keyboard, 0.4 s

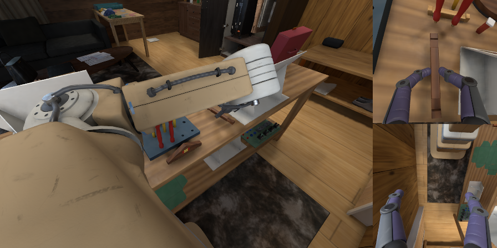R 380 232 -33, 0 100 0, -57 0 82, 126, tips 0 -74 146, 0 74 147. L 168 490 561, -22 86 47, 72 -18 67, 12, tips 0 15 144, 0 -14 144. Base. Head 55 45. Camera 537, 0 71 70, 100 0 0

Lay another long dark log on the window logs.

L> a71 r73 s21 k2 q8 l2 x12 thumb 0 -1 -1
